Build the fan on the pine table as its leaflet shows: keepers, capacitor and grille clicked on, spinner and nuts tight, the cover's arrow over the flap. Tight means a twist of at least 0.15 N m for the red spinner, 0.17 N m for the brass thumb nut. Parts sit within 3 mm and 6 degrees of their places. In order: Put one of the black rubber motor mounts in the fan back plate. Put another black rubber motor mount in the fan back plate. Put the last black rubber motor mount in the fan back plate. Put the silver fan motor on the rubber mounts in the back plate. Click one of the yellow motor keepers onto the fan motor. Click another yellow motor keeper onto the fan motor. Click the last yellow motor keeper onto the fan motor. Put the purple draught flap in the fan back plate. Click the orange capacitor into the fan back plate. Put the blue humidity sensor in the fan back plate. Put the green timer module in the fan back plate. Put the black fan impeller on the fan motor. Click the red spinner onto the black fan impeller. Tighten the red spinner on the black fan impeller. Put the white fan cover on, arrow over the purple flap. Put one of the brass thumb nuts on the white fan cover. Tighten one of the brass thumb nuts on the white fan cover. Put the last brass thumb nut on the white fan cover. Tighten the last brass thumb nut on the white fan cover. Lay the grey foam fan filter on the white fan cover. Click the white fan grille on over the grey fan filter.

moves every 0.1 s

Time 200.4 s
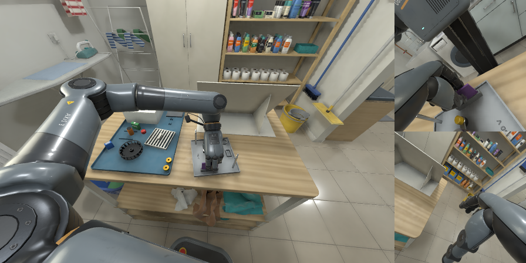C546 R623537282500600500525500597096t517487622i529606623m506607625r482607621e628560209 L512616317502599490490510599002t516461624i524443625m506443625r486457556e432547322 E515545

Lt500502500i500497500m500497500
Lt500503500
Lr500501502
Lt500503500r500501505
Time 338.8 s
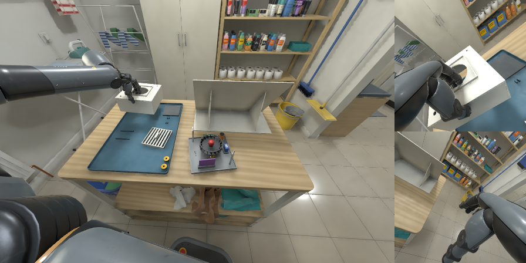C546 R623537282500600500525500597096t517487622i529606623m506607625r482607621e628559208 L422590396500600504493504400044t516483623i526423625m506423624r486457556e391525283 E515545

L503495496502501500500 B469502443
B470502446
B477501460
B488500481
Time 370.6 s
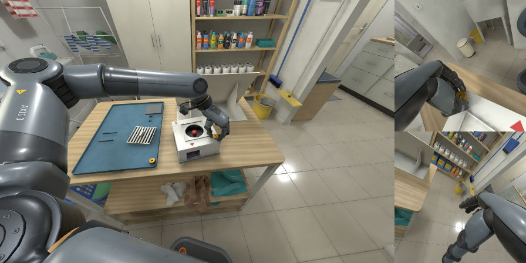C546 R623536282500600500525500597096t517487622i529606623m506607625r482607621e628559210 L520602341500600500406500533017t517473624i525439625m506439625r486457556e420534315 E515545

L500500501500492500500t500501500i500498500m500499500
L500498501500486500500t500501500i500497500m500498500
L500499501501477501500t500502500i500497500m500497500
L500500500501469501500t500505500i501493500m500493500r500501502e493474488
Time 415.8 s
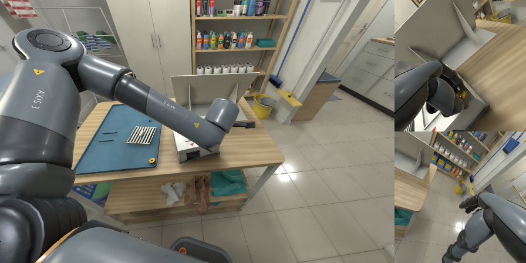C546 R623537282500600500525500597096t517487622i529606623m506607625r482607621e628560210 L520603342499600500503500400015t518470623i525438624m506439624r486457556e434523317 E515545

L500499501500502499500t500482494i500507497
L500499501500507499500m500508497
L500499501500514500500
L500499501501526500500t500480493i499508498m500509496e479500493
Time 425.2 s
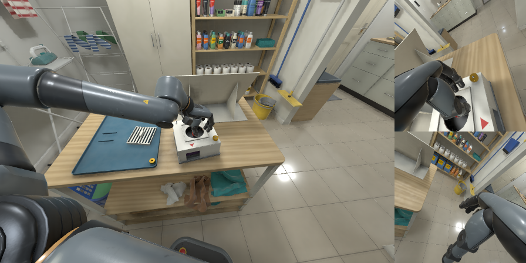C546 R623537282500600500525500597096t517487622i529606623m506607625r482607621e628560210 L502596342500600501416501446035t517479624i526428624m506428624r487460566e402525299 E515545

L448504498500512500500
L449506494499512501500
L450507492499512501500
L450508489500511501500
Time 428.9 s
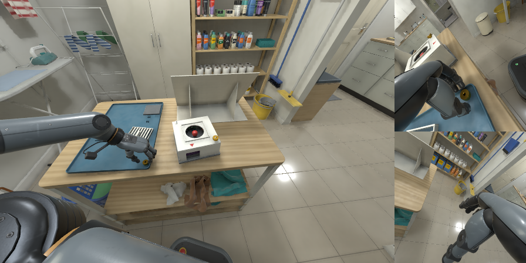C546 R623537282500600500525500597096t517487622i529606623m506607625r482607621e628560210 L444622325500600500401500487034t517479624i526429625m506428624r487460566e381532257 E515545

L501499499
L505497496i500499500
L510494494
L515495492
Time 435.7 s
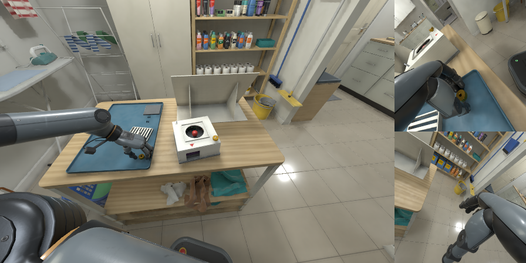C546 R623537282500600500525500597096t517487622i529606623m506607625r482607621e628560210 L438624331500600500401500488034t517478624i526428625m506429625r487460566e381532262 E515545

hold
Lt500494500i499507500m500506500
Lt500494500i499507500m500506500
Lt500494500i499507500m500506500
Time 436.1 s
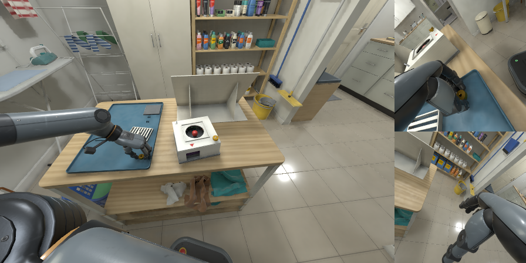C546 R623537282500600500525500597096t517487622i529606623m506607625r482607621e628560210 L438624331500600500401500488019t517472624i525436625m506436625r487460566e381532262 E515545

Lt500494499i499507499m500506499
Li500504499m500502499
L500501500t501486495i500506497m500505497r500500498
Lt502478493i499509497m500508496r500500497
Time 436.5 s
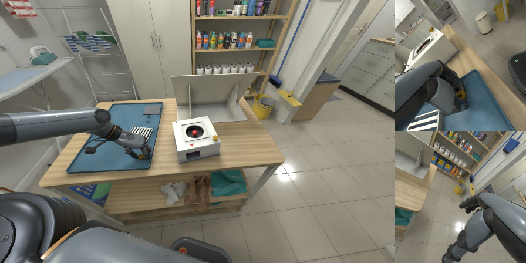C546 R623537282500600500525500597096t517487622i529606623m506607625r482607621e628560210 L438624331500600500401500488017t516472624i525438625m506438625r487460566e381532262 E515545

Lt503477492i499511496m500510495
Lr500500497
Lt503479493r500500497
Lm500510496
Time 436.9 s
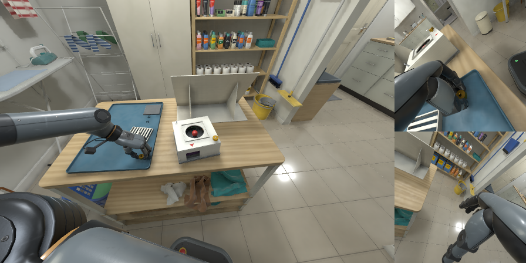C546 R623537282500600500525500597096t517487622i529606623m506607625r482607621e628560210 L438624331500600500401500488015t516470623i525438625m506438624r487459561e381532262 E515545

Lr500500497
hold
L500495500
L500485500r500499498
L503479503500497500500
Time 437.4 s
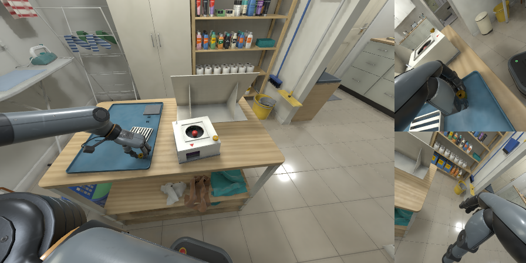C546 R623537282500600500525500597096t517487622i529606623m506607625r482607621e628560210 L438622331500600500401500488015t516470623i525438625m506438624r487459559e381532260 E515545

L509479508500491500500
L515481513500486500500i499512496r500499499
L519482517500483500500
L521482519500482500500
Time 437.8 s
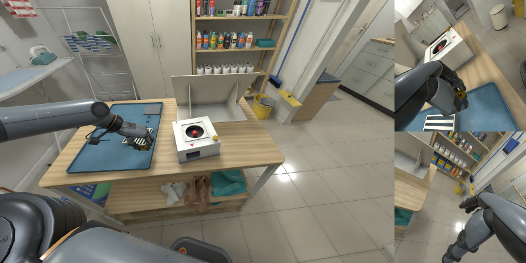C546 R623537282500600500525500597096t517487622i529606623m506607625r482607621e628560210 L444613337500600500405500469015t516470623i525438625m506438624r487458557e381532260 E515545

L522481519500482500500
L522481519500481500500
L522482520500481500500
L523482521501482499500
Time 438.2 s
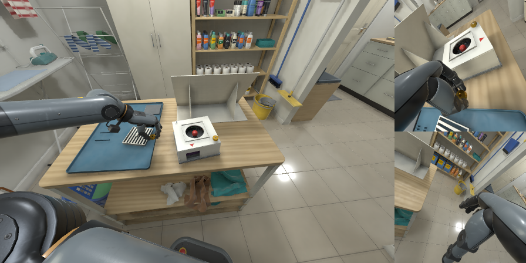C546 R623537282500600500525500597096t517487622i529606623m506607625r482607621e628560210 L454605345499600499417499444015t516470623i525438625m506438624r487458557e382530265 E515545

L523482521501482499500
L523483520501481499500
L523484520500481500500
L523485520500481500500
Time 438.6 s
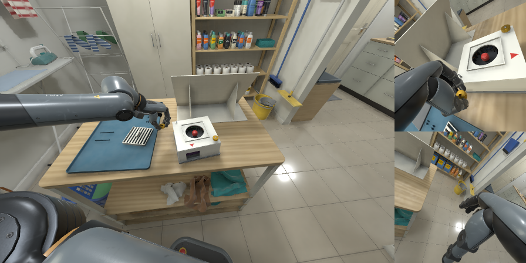C546 R623537282500600500525500597096t517487622i529606623m506607625r482607621e628560210 L464597354500600499435499424015t516470623i525438625m506438624r487458557e385529274 E515545

L522486521501481500500e513494526
L520490519501482500500
L519493517501483500500
L515501513500486499500
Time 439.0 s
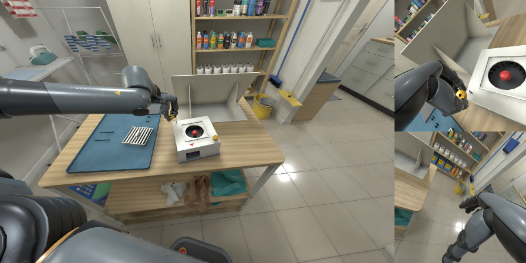C546 R623536282500600500525500597096t517487622i529606623m506607625r482607621e628559210 L473593363499600500458500409015t516470623i525438625m506438624r487458557e391526286 E515545

L509508509500490499500
L504509504500495500500
L501504501500498500500
L500501500
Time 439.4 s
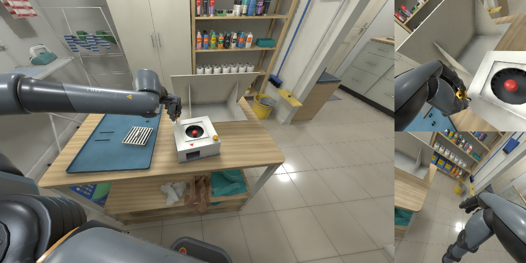C546 R623536282500600500525500597096t517487622i529606623m506607625r482607621e628559210 L476595365500600499467499405015t516470623i525438625m506438624r487458557e394527291 E515545

hold
hold
L501505500501500499500
L501509500502500498500
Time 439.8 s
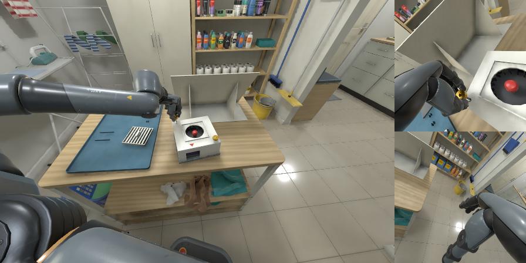C546 R623536282500600500525500597096t517487622i529606623m506607625r482607621e628559210 L476596366501600500467500405015t516470623i525438625m506438624r487458557e394527291 E515545

L501510500
L500508500
L500505500
hold
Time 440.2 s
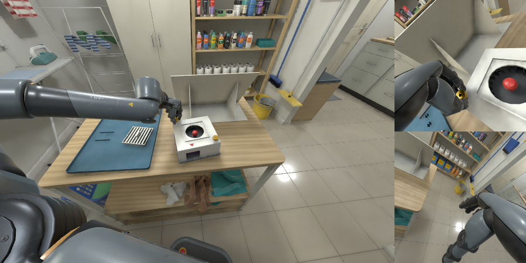C546 R623536282500600500525500597096t517487622i529606623m506607625r482607621e628559210 L476600366502600501467502405015t516470623i525438625m506438624r487458557e394528291 E515545

hold
L500502500
L500504500500500501500
L500505500499500501500
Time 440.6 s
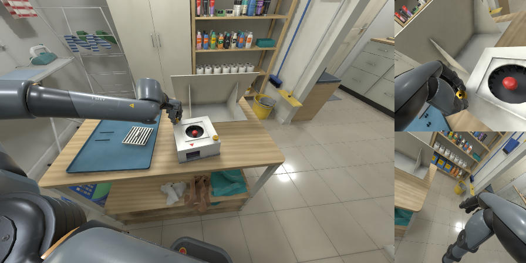C546 R623536282500600500525500597096t517487622i529606623m506607625r482607621e628559210 L476601366501600501467502406015t516470623i525438625m506438624r487458557e394529292 E515545

L500505500499500501500
hold
L500501500
hold
hold
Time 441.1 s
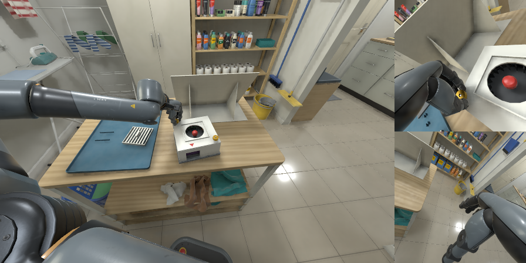C546 R623536282500600500525500597096t517487622i529606623m506607625r482607621e628560210 L476602366500600501467501405015t516470623i525438625m506438624r487458557e395529293 E515545

L500500500500506500500t504481494i499511496m500508496r500499499
L500500500500514500500t504485496i499509498m500507498
L500500499500524501500t503488497i499507498m500505498
L500500499499533501500t501489497m500504499
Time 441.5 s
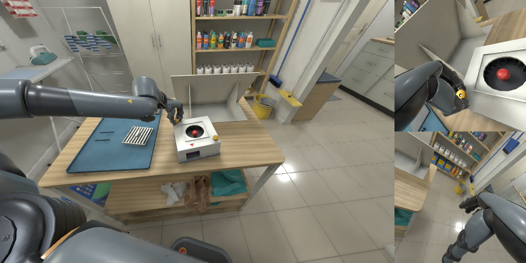C546 R623536282500600500525500597096t517487622i529606623m506607625r482607621e628559210 L476602366499600500443500418016t518470624i525437625m506438625r486457556e394528291 E515545

L500501499499535500500t500491498i499507498
L500501499500534500500t500493498i500506498m500503499
L500501499500534500500t500494499i500505499r500501501
L500501499500536500500t501494499m500502499r500501502e507509514
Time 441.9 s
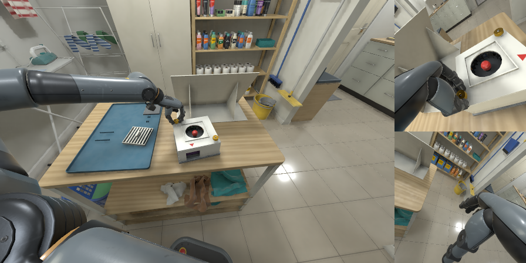C546 R623536282500600500525500597096t517487622i529606623m506607625r482607621e628560210 L476602366500600500410500457017t517471624i525438625m506438625r486457557e395528293 E515545

L500500498500539500500
L500500498500542500500
L501500498500543500500t501495499i500504499r500501502
L501500498500536500500i500503499
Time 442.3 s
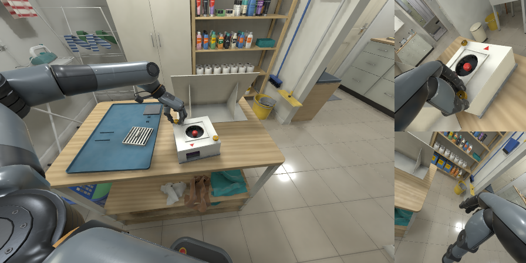C546 R623537282500600500525500597096t517487622i529606623m506607625r482607621e628560209 L476602365500600501401500517017t517472624i525439625m506438624r487458559e401533301 E515545

L500500498499525500500t501495499m500501500r500501502
L500500498499514500500t500495499i500502499r500500502
Lt500494499r500500502
Lm500502499
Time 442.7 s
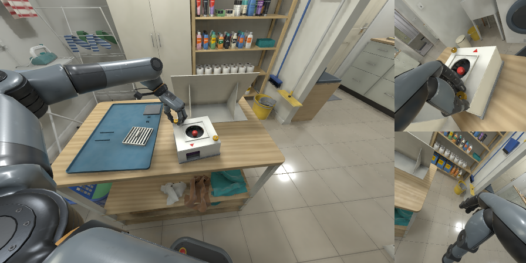C546 R623537282500600500525500597096t517487622i529606623m506607625r482607621e628560210 L476602365501600499406501534018t517473624i525439625m506437625r487459561e405536306 E515545

Lt501492498
Lt501493499r500500499
L500500501t501497500i500501500m500501500r500500499
L499500502501498501500t500501500i500499500m500499500r500500499
L499499501501493501500t500502500i500499500r500500501
L500498501500487500500t500502500i500498500m500498500r500500501
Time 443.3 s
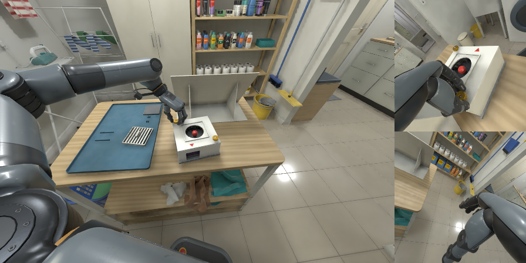C546 R623537282500600500525500597096t517487622i529606623m506607625r482607621e628560210 L476602365500600500404500528021t517474624i525438625m506436625r487459561e404536305 E515545

L500498501500474500500t500503500i500498500m500498500
L500500501500461500500t500504500i500495500m500495500e480487476
L499500500501457500500i501493500m500495500r500501502
L499499500501459500500t500501500i501493500r500501504
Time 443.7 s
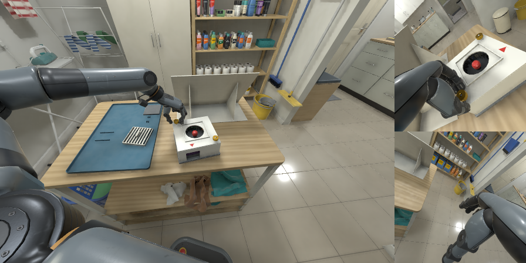C546 R623537282500600500525500597096t517487622i529606623m506607625r482607621e628560210 L476602366499600500404499473030t516478624i525432625m506431625r487459563e397532297 E515545

L501500500500462500500t500499499i500496500r500501504
L502500500500464500500i500499500r500500503
L502500500501464499500
L501500500501463499500r500500501
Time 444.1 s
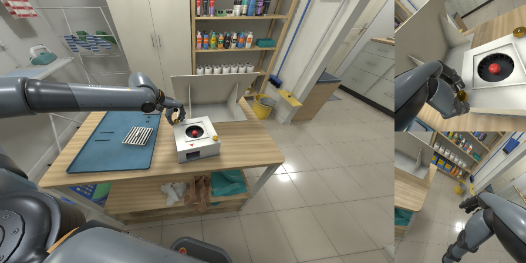C546 R623537282500600500525500597096t517487622i529606623m506607625r482607621e628560210 L476602366500600499433499426030t517476623i526430625m506430625r487460566e393530291 E515545

L500500500501462500500
L501500500501460500500e506501508
L501500500501456500500
L501500501500453500500
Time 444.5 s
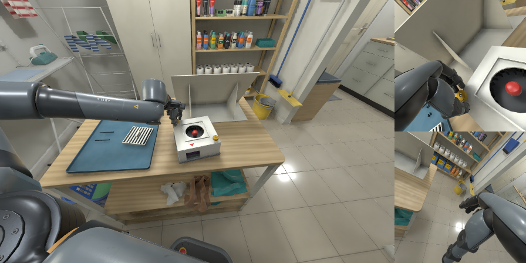C546 R623536282500600500525500597096t517487622i529606623m506607625r482607621e628559210 L476602366500600500490500401030t517477623i526430625m506430625r487460567e396531295 E515545

L501500501500452500500
L500500500500453501500t500496500i500504500m500505500e530500530
L499501500500453501500t500495500i500505500m500506500
L500501500500455501500i499505500m500506500e533499526
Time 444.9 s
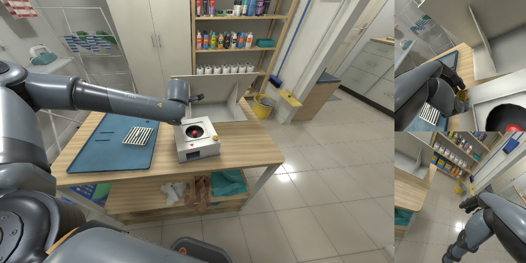C546 R623537282500600500525500597096t517487622i529606623m506607625r482607621e628560210 L476602366501600500550500413024t517474623i525433625m506434625r487460567e407532306 E515545

L500502499499465501500t500496500i499505500m500505499
L500501499499478501500t500496500m500501499
L500501499t501500500i500501500m500502499
Lt503489497i500506498m500507497r500500498
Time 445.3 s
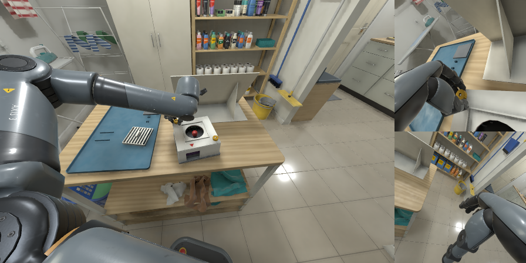C546 R623537282500600500525500597096t517487622i529606623m506607625r482607621e628560210 L476602366500600501577500437019t516471624i525436625m506436625r487460567e415532312 E515545

Lt503482494i499510497m500511496r500500497
hold
Lt501485495m500508497r500500497
Lt501486496r500500497
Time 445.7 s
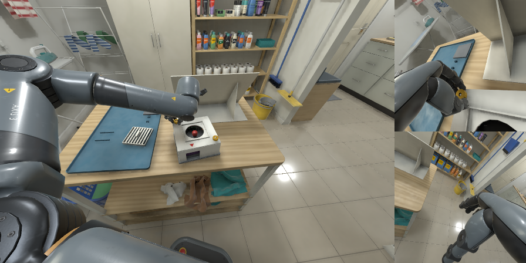C546 R623537282500600500525500597096t517487622i529606623m506607625r482607621e628560210 L476602366500600500577500436016t517469623i525437625m506438624r487460563e415532312 E515545

L500500500500502500500i499509497
L500500501500507500500t501487496r500500497
L500500501500516500500i499508498m500507498
L500500501500531500500r500499497
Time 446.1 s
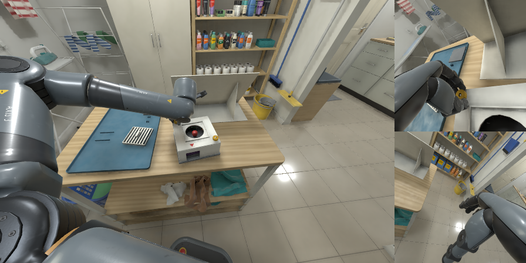C546 R623537282500600500525500597096t517487622i529606623m506607625r482607621e628560210 L476602366500600500564500423016t516470623i525438625m506438624r487460560e412532311 E515545

L500500500500542500500i499507498e469497476
L500500500500547500500t502485496r500499498
L500500500500548499500
L500500499500548499500t502483495i499508497m500507497r500499499
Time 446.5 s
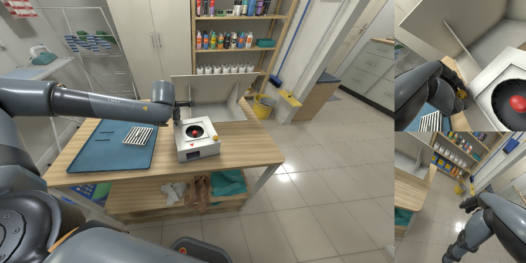C546 R623536282500600500525500597096t517487622i529606623m506607625r482607621e628560210 L476602366499600499508499400016t517470623i525438625m506438625r487459557e399532299 E515545

L500500499501547500500t502484495e481497476
L501500500500544499500r500499499
L501500500500542499500
L500500499500539499500
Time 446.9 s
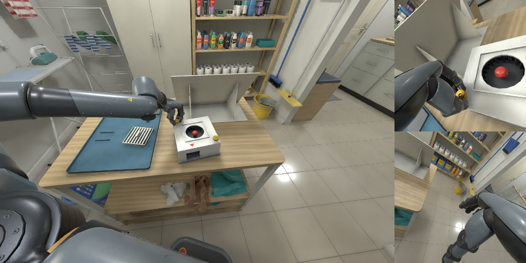C546 R623537282500600500525500597096t517487622i529606623m506607625r482607621e628560210 L476603366500600500438500422016t517470623i525438624m506438624r486457556e394530292 E515545

L500500499500535500500
L500500500500534500500t501483495m500508497
L500500499500535500500
L500499499500536500500i499509497e507512514
